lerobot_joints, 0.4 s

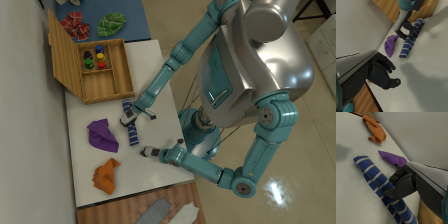R joints 31 -2 -51 49 -3 -39 41, 493 -12 26, 0 -1 -100, 97 25 0, 9, tips 16 28 125, 21 55 125, 4 50 127. L joints 16 40 -46 98 28 -44 15, 413 194 93, 0 0 -100, -87 49 0, 30, tips 15 -24 124, 21 -70 125, 4 -70 125. Torso joints 452. Base. Camera 531 404 1275, -20 -33 -92, -96 23 12
{"right_j1.pos": 31.1, "right_j2.pos": -2.0, "right_j3.pos": -51.3, "right_j4.pos": 49.0, "right_j5.pos": -2.7, "right_j6.pos": -39.5, "right_j7.pos": 40.8, "right_grip.pos": 10, "right_thumb_x.pos": 16.5, "right_thumb_y.pos": 27.9, "right_thumb_z.pos": 124.9, "right_index_x.pos": 21.5, "right_index_y.pos": 55.0, "right_index_z.pos": 124.8, "right_middle_x.pos": 4.3, "right_middle_y.pos": 49.7, "right_middle_z.pos": 126.7, "left_j1.pos": 15.9, "left_j2.pos": 40.0, "left_j3.pos": -46.0, "left_j4.pos": 98.1, "left_j5.pos": 28.1, "left_j6.pos": -43.6, "left_j7.pos": 15.5, "left_grip.pos": 31, "left_thumb_x.pos": 15.4, "left_thumb_y.pos": -24.5, "left_thumb_z.pos": 124.1, "left_index_x.pos": 20.8, "left_index_y.pos": -69.7, "left_index_z.pos": 124.9, "left_middle_x.pos": 4.1, "left_middle_y.pos": -69.6, "left_middle_z.pos": 125.4, "t1.pos": 451.9, "forward.pos": 0.0, "left.pos": 0.0, "turn_left.pos": 0.0}

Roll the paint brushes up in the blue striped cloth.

{"right_j1.pos": 31.1, "right_j2.pos": -2.1, "right_j3.pos": -51.4, "right_j4.pos": 48.6, "right_j5.pos": -2.8, "right_j6.pos": -39.2, "right_j7.pos": 40.9, "right_grip.pos": 0, "right_thumb_x.pos": 16.5, "right_thumb_y.pos": 45.0, "right_thumb_z.pos": 119.9, "right_index_x.pos": 20.4, "right_index_y.pos": 47.9, "right_index_z.pos": 122.0, "right_middle_x.pos": 4.5, "right_middle_y.pos": 41.7, "right_middle_z.pos": 122.7, "left_j1.pos": 16.0, "left_j2.pos": 40.0, "left_j3.pos": -46.0, "left_j4.pos": 98.1, "left_j5.pos": 28.2, "left_j6.pos": -43.6, "left_j7.pos": 15.4, "left_grip.pos": 31, "left_thumb_x.pos": 15.3, "left_thumb_y.pos": -24.6, "left_thumb_z.pos": 124.1, "left_index_x.pos": 20.7, "left_index_y.pos": -69.8, "left_index_z.pos": 124.8, "left_middle_x.pos": 4.1, "left_middle_y.pos": -69.6, "left_middle_z.pos": 125.3, "t1.pos": 451.8, "forward.pos": 0.0, "left.pos": 0.1, "turn_left.pos": 0.0}
